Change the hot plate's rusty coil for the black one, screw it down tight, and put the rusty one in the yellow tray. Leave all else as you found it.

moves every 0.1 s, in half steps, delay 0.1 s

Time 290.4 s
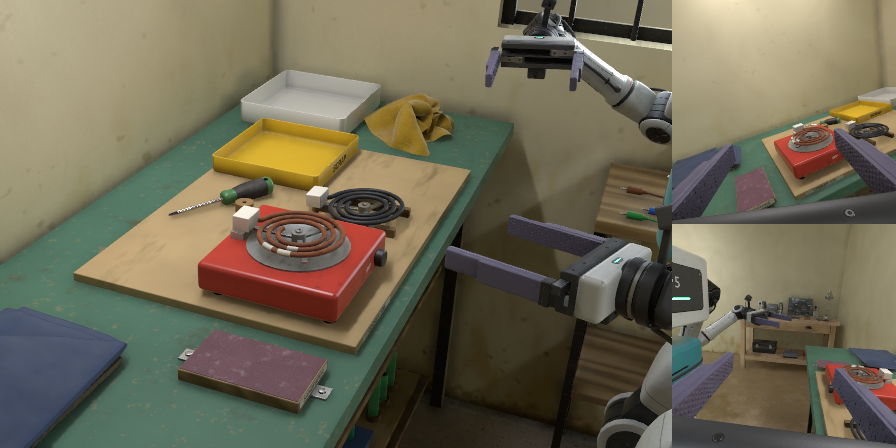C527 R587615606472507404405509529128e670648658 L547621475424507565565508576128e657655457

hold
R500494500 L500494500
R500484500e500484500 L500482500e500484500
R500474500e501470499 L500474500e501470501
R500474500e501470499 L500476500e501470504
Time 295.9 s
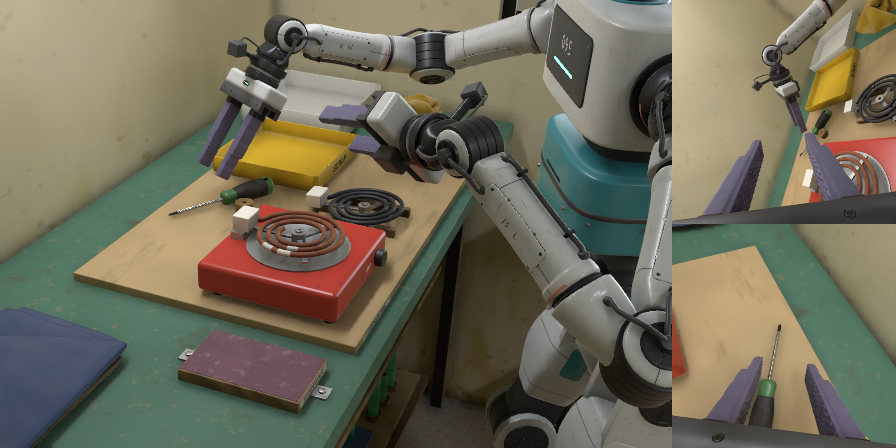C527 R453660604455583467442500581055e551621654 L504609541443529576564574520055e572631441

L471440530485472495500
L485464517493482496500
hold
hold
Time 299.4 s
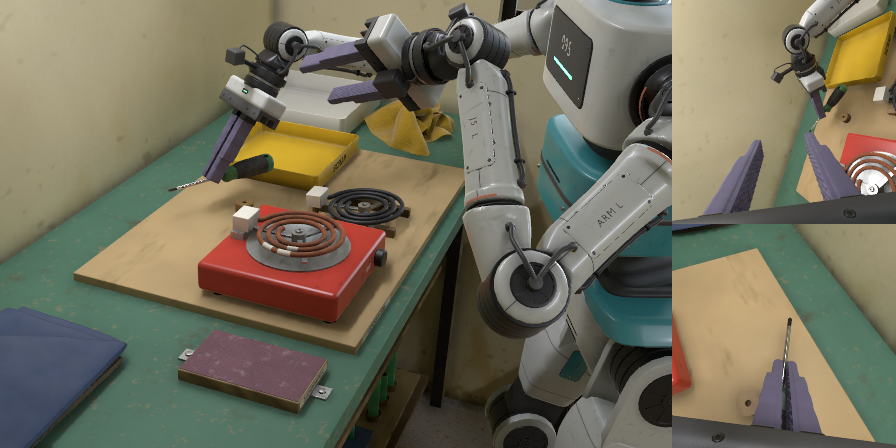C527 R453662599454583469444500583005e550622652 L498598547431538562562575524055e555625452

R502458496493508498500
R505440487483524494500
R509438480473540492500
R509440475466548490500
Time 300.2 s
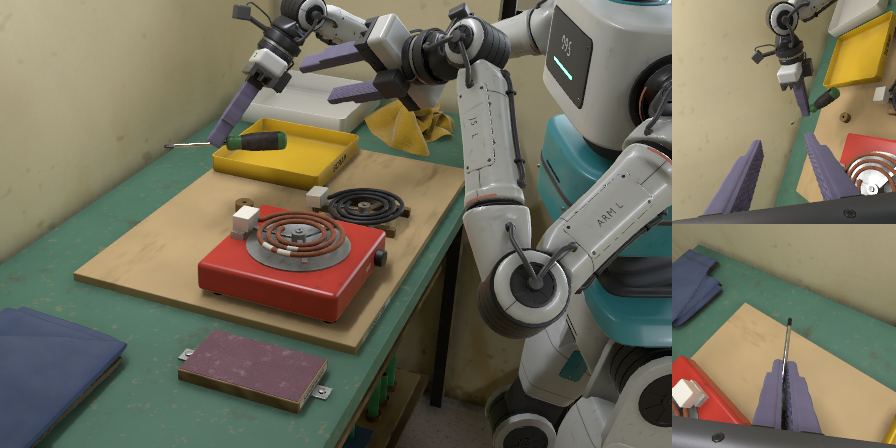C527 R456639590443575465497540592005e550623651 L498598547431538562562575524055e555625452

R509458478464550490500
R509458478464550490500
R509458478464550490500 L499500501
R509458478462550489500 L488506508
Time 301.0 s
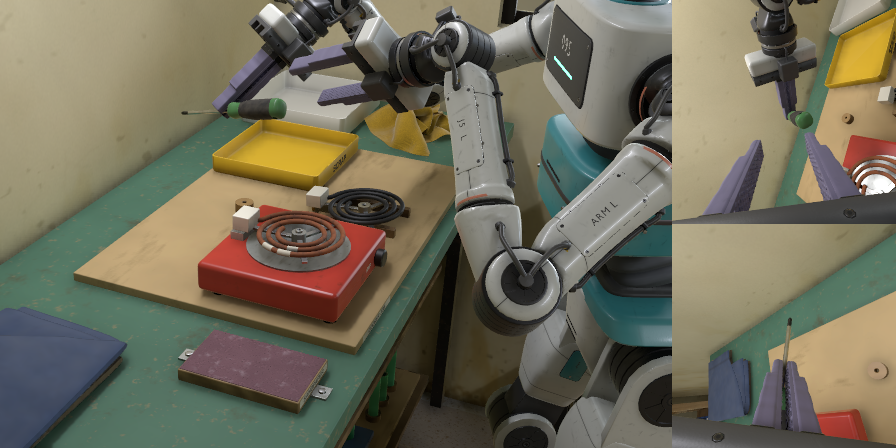C527 R460621581430567475558573536005e546627637 L491602553431538562562575524055e553627458

R505480490482524495500e489486494 L474512522
R503490494e494488503 L487506509499500501500
R501498499497502500500 L497502503
hold
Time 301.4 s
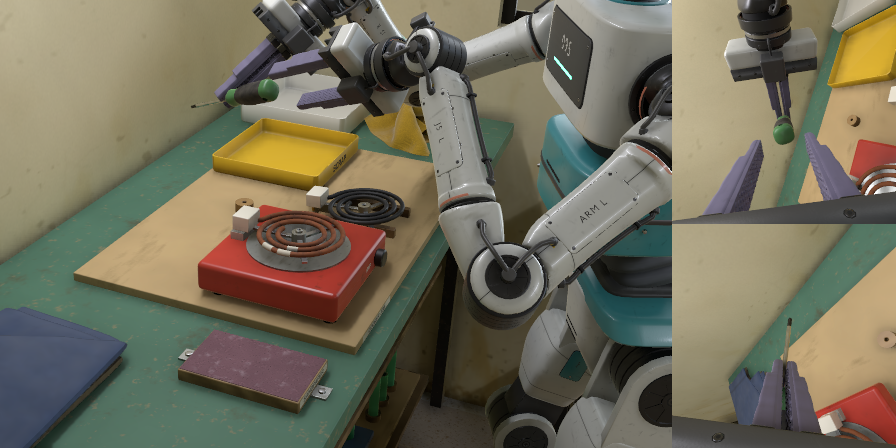C527 R460619580429567477562575523005e545625637 L487604556431538561562575523055e551627461

R500500500
L497502503
L482508516501500499500
L466518531503500497500
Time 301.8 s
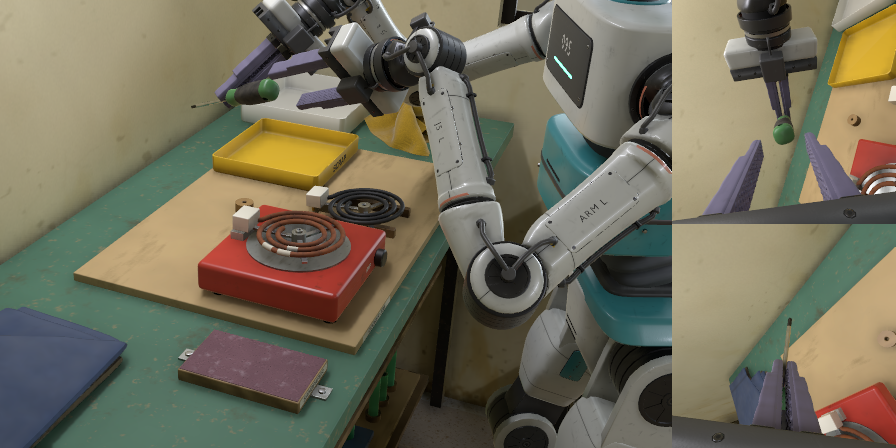C527 R460619580429566477562575523005e545625637 L486604557431538562562575523055e551628462

L450528546503500497500
L443532553e482502545
L453526544
L469516526
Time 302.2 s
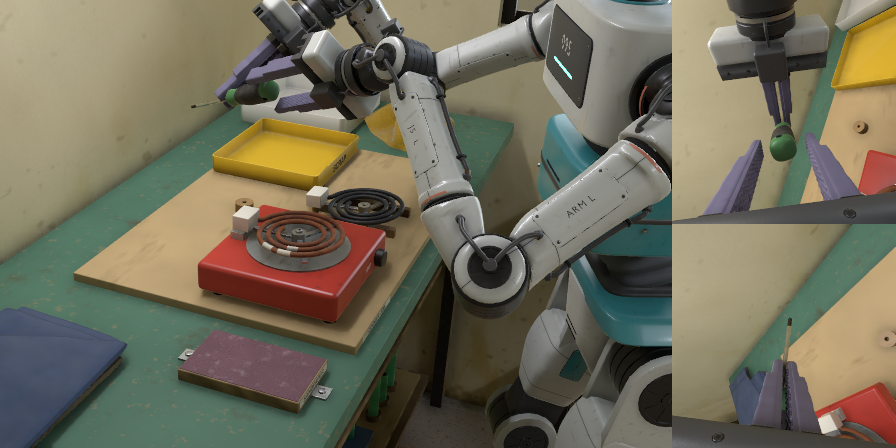C527 R460619580429566477562575523005e545625637 L476610567432539562563573524055e548629471

L485506511
hold
L500500500
L500500500501500499460
L500500500501500499460
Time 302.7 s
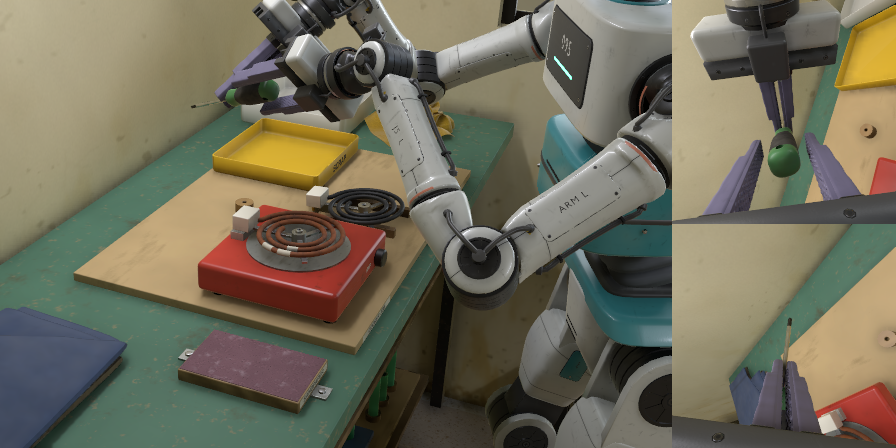C527 R460619580429566477562575523005e545625637 L473612569432538562563574524055e547629472

L500500500500500500460
hold
L500500500500500500460
L500500500500500500467
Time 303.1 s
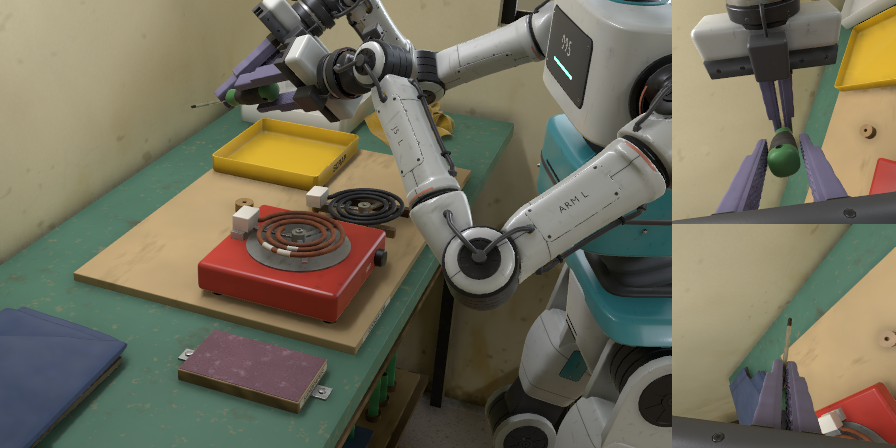C527 R460619580429566477562575523005e545625637 L473612569432538562563573525033e547629472

hold
hold
hold
hold
hold
R500500500500500500537
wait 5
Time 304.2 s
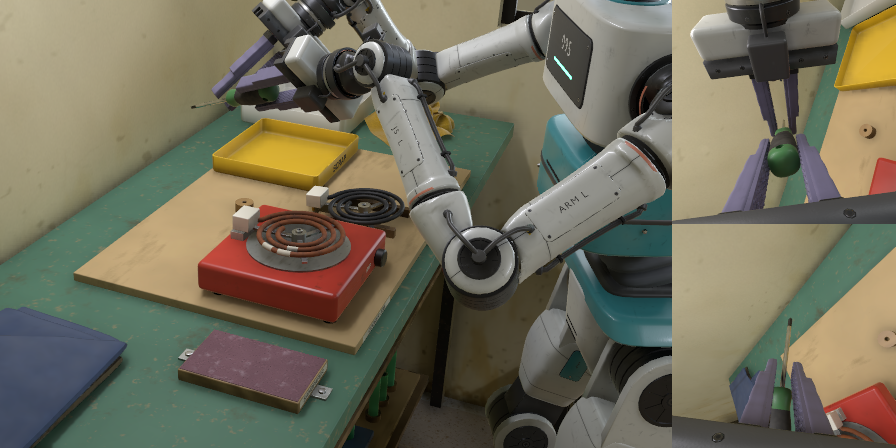C527 R460619580429566477562575523040e545625637 L473612569432538562564573525033e547629472

hold
hold
R510492502500500500504e500492508
R525476506e498480524
R549468512506494503508e503478538
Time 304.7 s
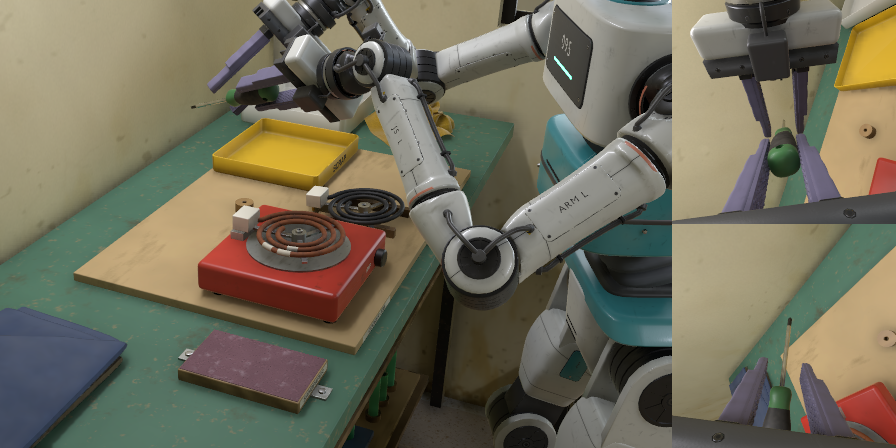C527 R463616580429566477562575523042e545623639 L473612569432538562564573525033e547629472

R580470513517482506500e513482549
R575478510517480506500e514484547 L501498499487504507500
R538492505e508488526 L506498495467516517500
L506498489447528531500
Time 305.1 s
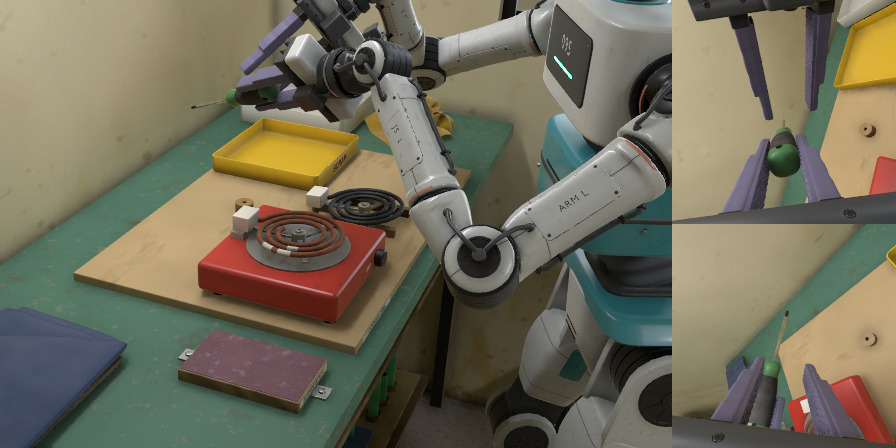C527 R476612583428565476556575536050e547620648 L473612569432540561561577517033e545625471

R500502497501498499500 L508498485429540542500
R519508496511488503500e507494516 L512496483421550544500
R553522495525470509500e524498543 L513494479417554543500
R575534493536456515500 L515494478417560540500
